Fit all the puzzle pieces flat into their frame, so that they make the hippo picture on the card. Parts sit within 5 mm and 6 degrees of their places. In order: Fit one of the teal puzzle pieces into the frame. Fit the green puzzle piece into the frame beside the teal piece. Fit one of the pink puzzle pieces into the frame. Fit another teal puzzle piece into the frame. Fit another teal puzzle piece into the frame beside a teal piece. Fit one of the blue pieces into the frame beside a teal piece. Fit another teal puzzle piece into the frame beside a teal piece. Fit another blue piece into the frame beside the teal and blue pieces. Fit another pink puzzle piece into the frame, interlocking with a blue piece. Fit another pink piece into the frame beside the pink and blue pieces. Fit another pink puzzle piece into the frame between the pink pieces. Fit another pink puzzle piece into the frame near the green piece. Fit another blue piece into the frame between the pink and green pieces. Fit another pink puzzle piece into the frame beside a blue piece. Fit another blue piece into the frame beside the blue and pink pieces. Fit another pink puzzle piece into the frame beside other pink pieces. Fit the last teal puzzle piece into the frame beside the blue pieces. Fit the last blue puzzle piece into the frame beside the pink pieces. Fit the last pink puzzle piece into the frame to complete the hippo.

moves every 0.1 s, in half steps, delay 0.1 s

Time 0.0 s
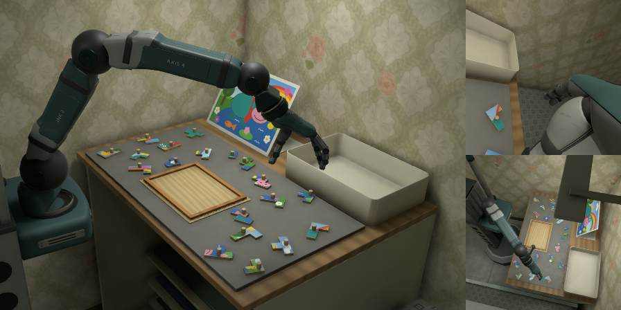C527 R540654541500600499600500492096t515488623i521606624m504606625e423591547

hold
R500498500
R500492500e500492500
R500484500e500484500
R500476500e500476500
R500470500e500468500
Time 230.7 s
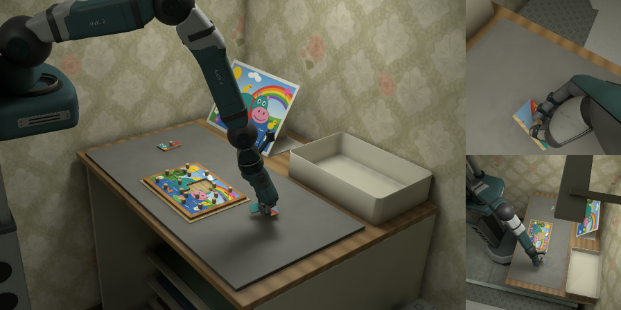C527 R523701566498583556549550428004t514535624i522555626m504553624e467565555

R499510514500496500500
R501510513500496500500
R500508510
R498506510500498500500t503506499
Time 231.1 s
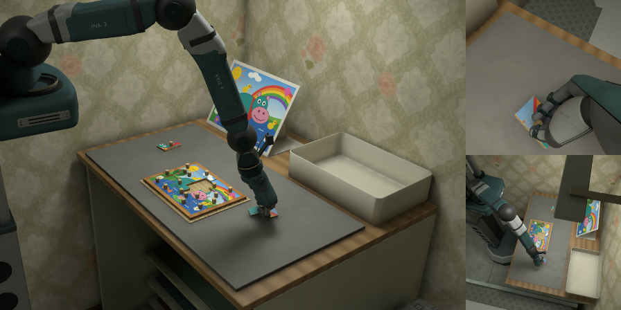C527 R523704569496583556550550429005t514534624i522554625m504553624e468568557

hold
hold
hold
R500502502500500498500t501503499i499499500
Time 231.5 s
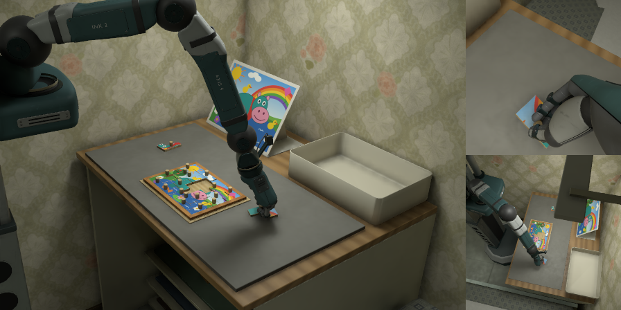C527 R523705570496583556551550429005t515534625i522554625m504553624e468569557

R500502502501500496500t499500500i500499500
Rt500498500i500502500m500502500
R500500502t500496500i500505500m500505500
R500496502t500490500i500513500m500514501
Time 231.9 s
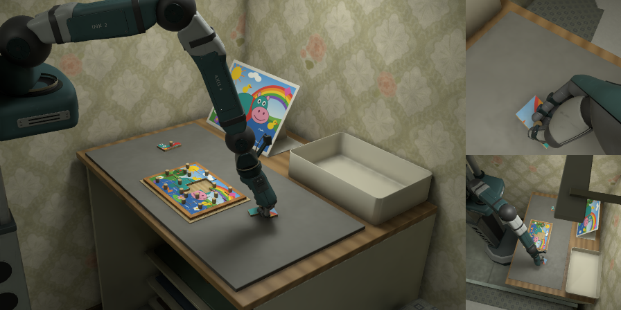C527 R523705570498583556551549430007t515532625i522554625m504553624e468568557

R500490502500498500500t500491499i500515499m500516501
R500474502497490493500t500496500i500510500m500510501
R500460502493478486500i500504500
R499466504485456474500t500502500i499500501
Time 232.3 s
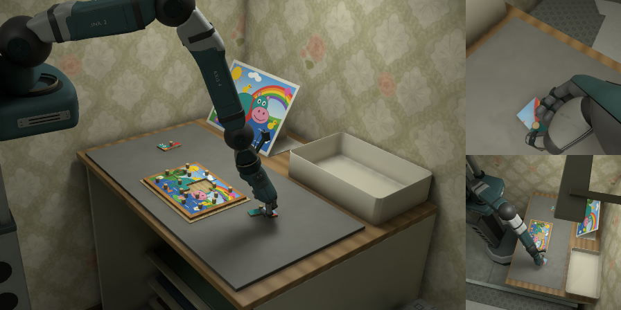C527 R523701571497584554557546432030t515524625i522569625m504568625e467566557

R499482506474436466500m500499500
R498492510467428464500
R498496512462426469500i500499500
R498500512458428477500
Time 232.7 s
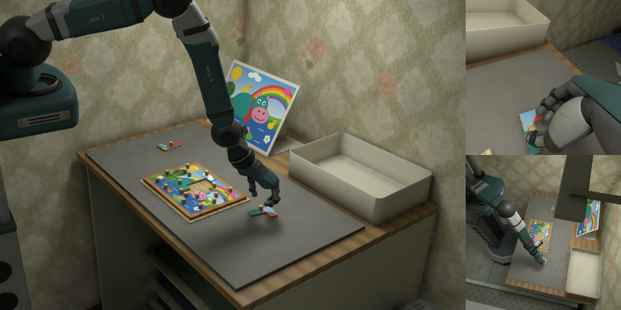C527 R522697571497594534591517462027t515526625i521568626m504568625e466561558

R498506512457430483500
R498516512464444488500
R498522508475462495500
R499516504488482498500
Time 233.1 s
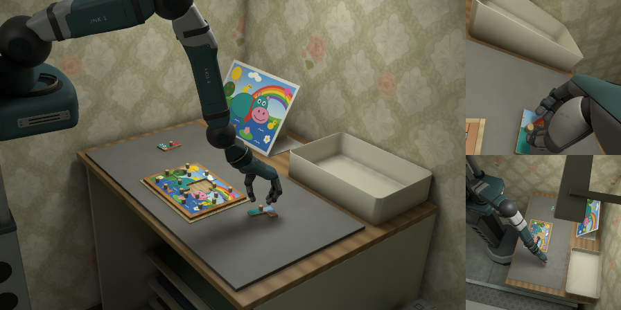C527 R522700572499600504600501506027t515526625i521568626m504568625e466563560

R500506502496494499500
hold
hold
R502504502492488498500t500505500i500493500m501495500
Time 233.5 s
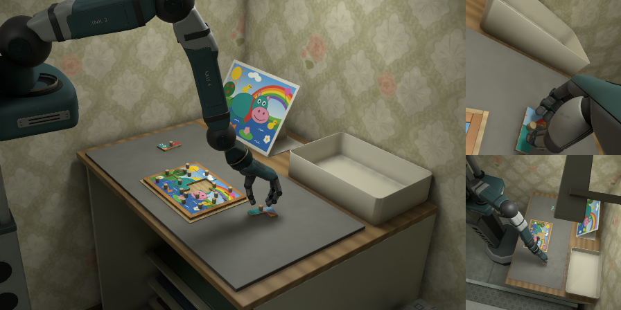C527 R522701572500600501599500511027t515526625i521568626m504568625e466565561

R503510503484478497500
R502516502488482498500t500505500i500493500m500495500
R500518500494492499500t500505500i500493500m500495500
R500514500t500505500i500493500m500495500
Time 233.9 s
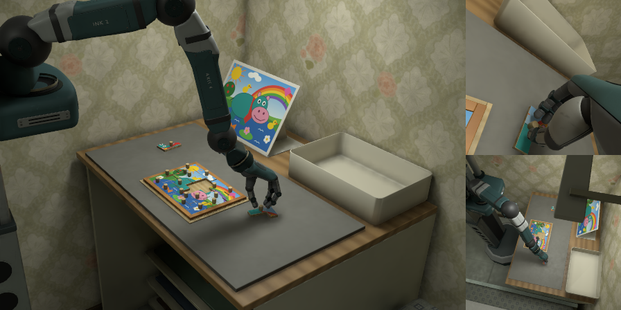C527 R522704572502600492597500523015t515531625i521560626m504562625e467568562

R500510500t500505500i500493499m500495500
Rt500505500i500493499m500495500
R500502500t500500499i500498499m500495500
Rt500500499m500495500
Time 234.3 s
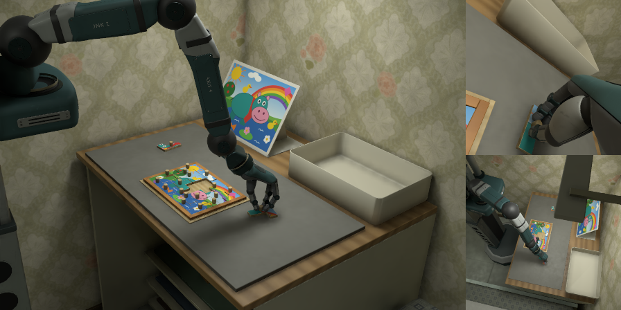C527 R522705572502600492597500523007t515534625i521555626m504556625e467569562

Rt500503499i500497499m500497500
R500496500t501508499i500495499m500500499
R498474502i499494499
R491454506500498500500
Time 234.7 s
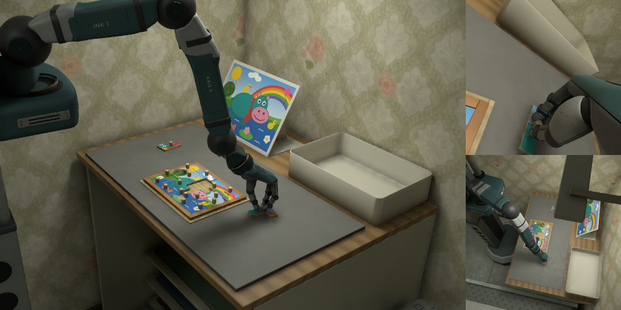C527 R522705572502600492597500523005t515535625i522555626m504553625e467569562

R466452526502496500500i499494498
R439460546503492503500m500499500
R422476559503490503500
R415492566504488501500
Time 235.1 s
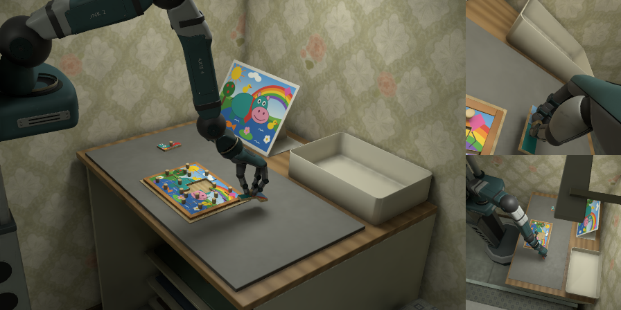C527 R510695581501600494596500528004t514535625i521555626m504554625e462556567

R414500570504486501500
R414502570505486503500
R412502569505486503500
R412502569505484503500
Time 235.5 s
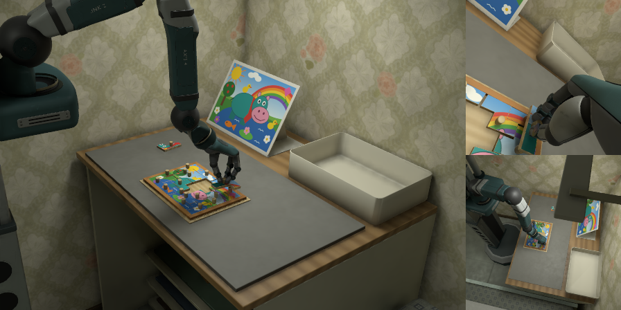C527 R494695593501600497593500537004t514535625i521555626m504554625e459554576

R418508567503484503500
R428516558503484503500
R455526538
R483530515
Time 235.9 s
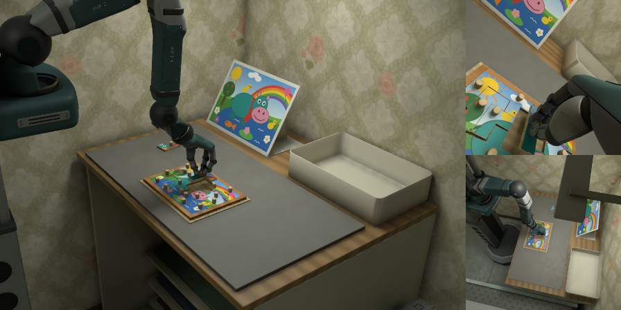C527 R477698606500600500588500548004t514535625i521555626m504554625e455557589

R497520503
R500508502500500500500
R500500502
hold
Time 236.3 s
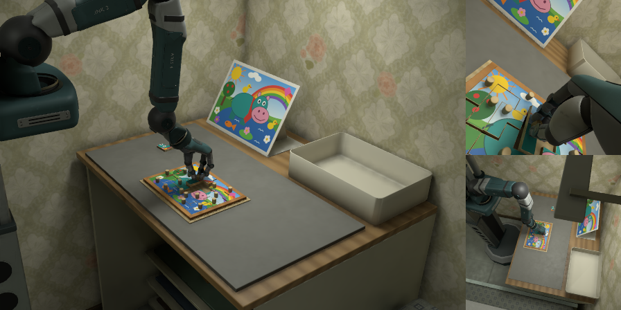C527 R477701607499600500588500548004t514535625i521555626m504554625e455560590

R500496500
R503478503
R512462509
R541470527502502502500
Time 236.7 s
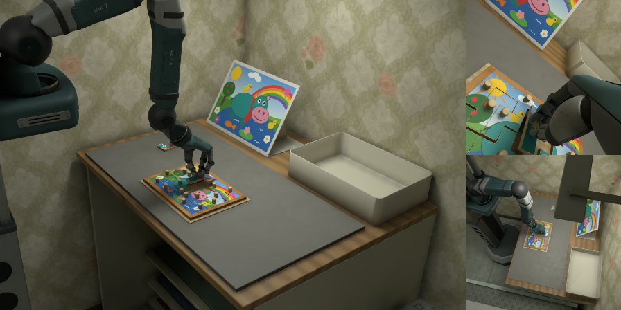C527 R477698607499600501588500548004t514535625i521555626m504554625e455558590

R574488548503504503500
R590496560505506503500
R589502562505506503500t503506498
R579518553506506501500
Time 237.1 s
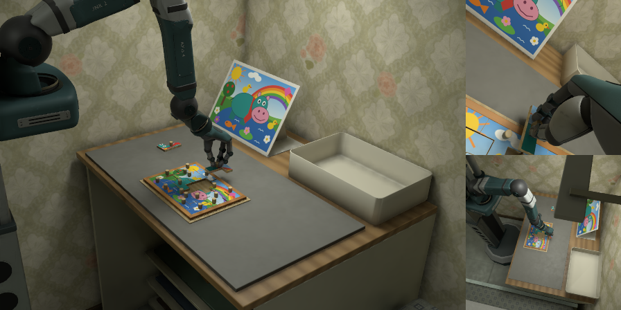C527 R495695620497600504590501544004t514535625i521555626m504554625e454557591

R565534542504504501500
R538542524502502500500
R512540509
R498528502
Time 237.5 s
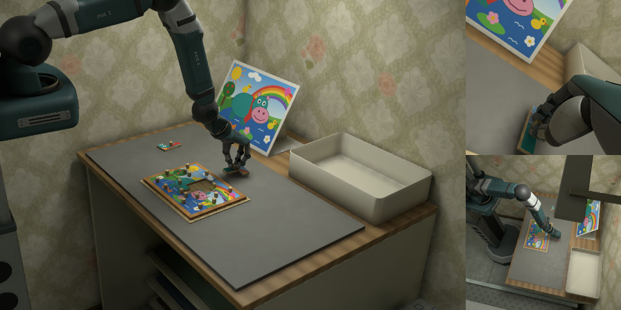C527 R504703626496600505591501542004t515535625i521555626m504554625e456568593

R496516501
R498508502
hold
hold
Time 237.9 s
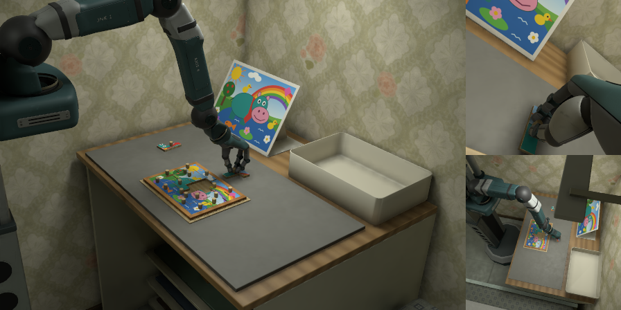C527 R504705626496600506590501543004t515535625i521554626m504554625e457570593

R498502500500500498500t501505499i500495498
R498502500503500497500t500502500i500498500
Rt500499500i500501500m500501500
R500500500t500497500i499504500m500504500
R500496500t500495500i500506500m500506500
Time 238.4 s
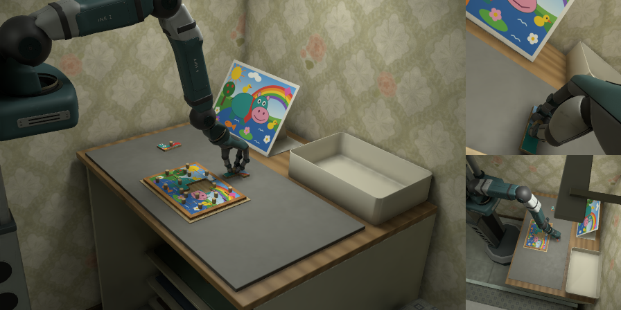C527 R504706626498600507590499543005t515534625i522555627m504554625e457570593

R500490500t500488499i500513498m500511499
R500470500498498500500t500493499i500512499m500511500
R500454500496494499500t500496500i500508500
R500476500492488498500i500502500m500504501
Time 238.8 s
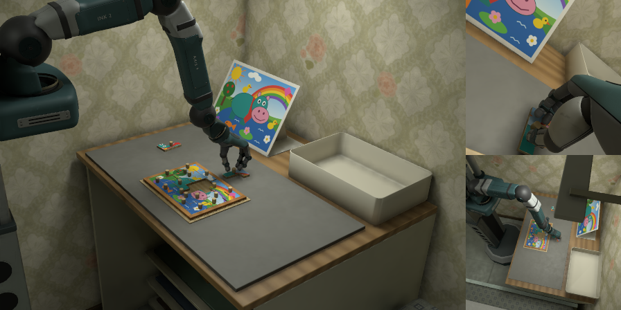C527 R504702626498600506590499543024t515526624i521565625m504564624e456567593

R500508500488486498500t500501500
R500516500492490498500
hold
hold
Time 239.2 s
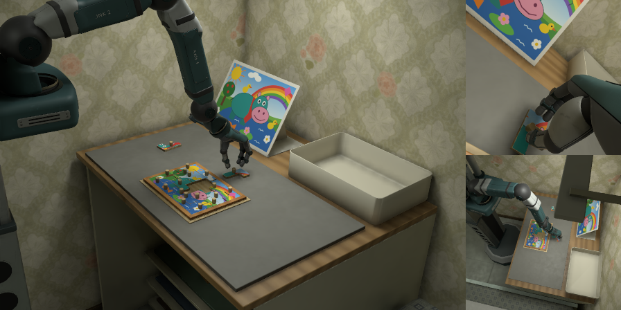C527 R504701626499600500586501551027t515526624i521567625m504568625e456565593

hold
R502506500502502500500t500504500i500496500m500495500
R502510498502504500500
R500514498t500504500i500496500m500495500
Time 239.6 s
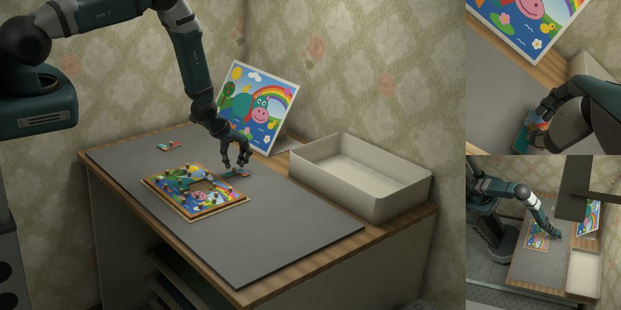C527 R504701626499600500587500550025t515527624i521567625m504567625e456566593

R500518500502502500500t500504500i500496500m500495500
R500516500i500496500m500495500
R500510500t500503500i500496500m500495500
Rt500504500i500496500m500495500
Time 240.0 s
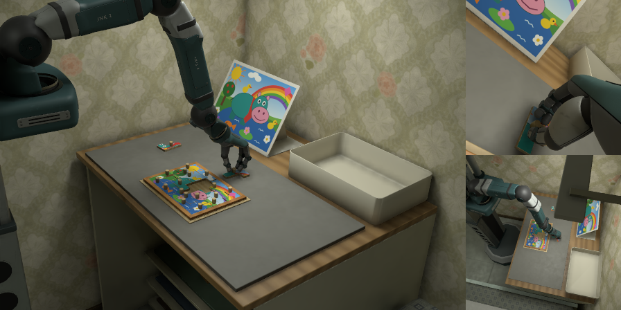C527 R504705626499600501587500549013t515532624i521561625m504559625e457569593

Rt500504500i500496500m500495500
R500500500t500504500i500495500m500495500
Rt500504500i500495500m500495500
R500496500t500502499i499498499m500500499
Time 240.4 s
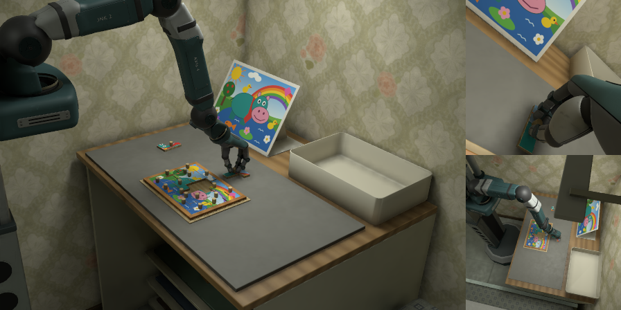C527 R504705626499600502587500549005t515535625i522557626m504554625e457569593

R498476498t500503498
R491454492t500507498i499496498m500499499
R465450474498498500500t501506499
R436460456i500495499m500497500
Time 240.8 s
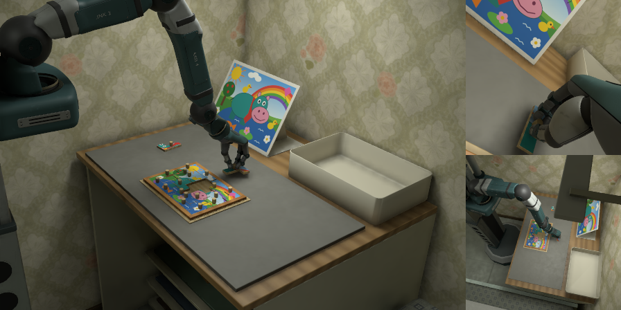C527 R502699625500600501587500549004t515536624i521557625m504554625e455561592

R420478444498498500500
R413496439496498499500
R414508441t500506499
R425516447498498500500
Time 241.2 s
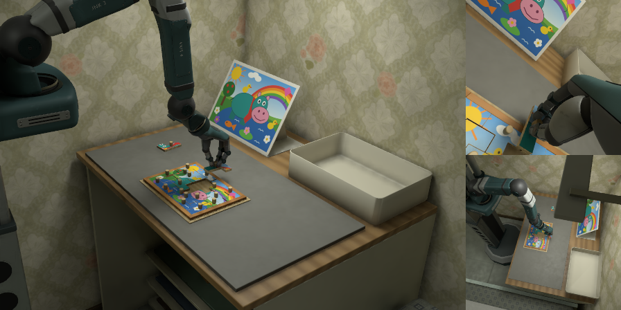C527 R487695614501600500587500550004t515536624i521557626m504553625e453555590

R456526468
R486532489
R500522500500500502500
R500508500
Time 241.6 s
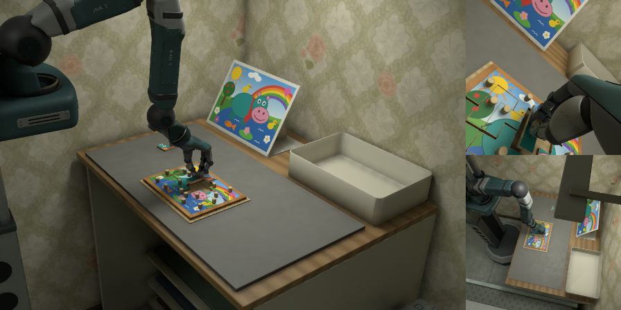C527 R477700607501600499586500551003t515536625i521557626m504553625e455559590

hold
hold
hold
hold
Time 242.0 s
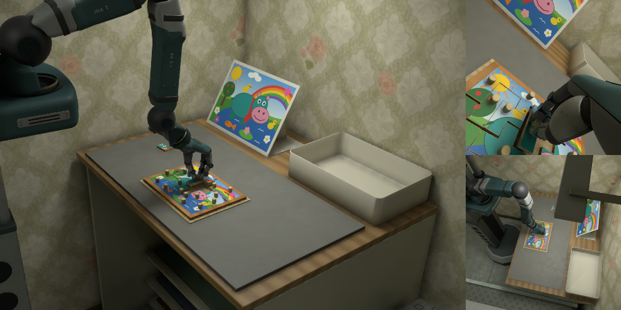C527 R477701607501600499586500551003t515536625i521557626m504553625e455560590

hold
R500502500502502500500
R500504500504506501500
R500504500
R500504500
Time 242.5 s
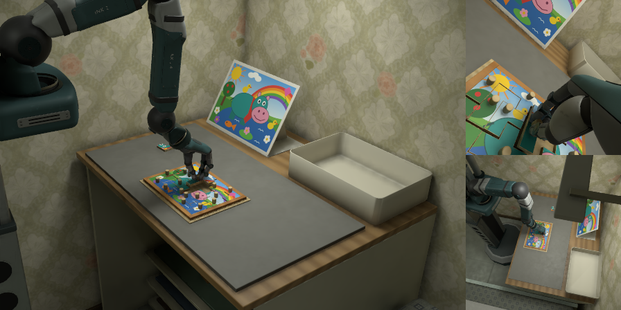C527 R477701607500600500587500549003t515536625i521557626m504553625e455560590

R500504500
R500504500
R500506500
R500506500t501505498m500499500
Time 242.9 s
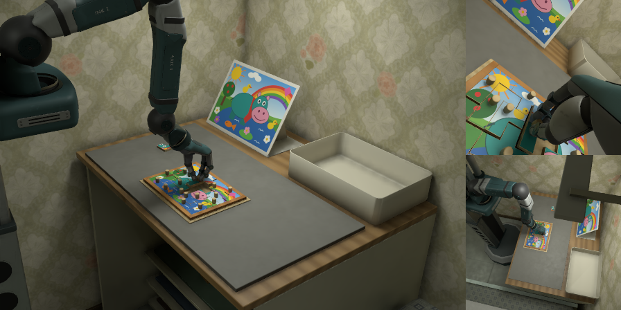C527 R477702607500600500588500548003t515536625i521557626m504553625e456561591

hold
hold
hold
R498506500500500498500
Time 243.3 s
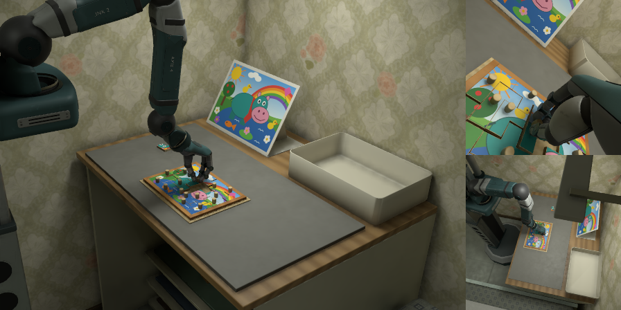C527 R477703607500600500588500548003t515536624i521557626m504553626e456562591

R498510500503500497500
R500506500503500497500
R502500502
R500502502
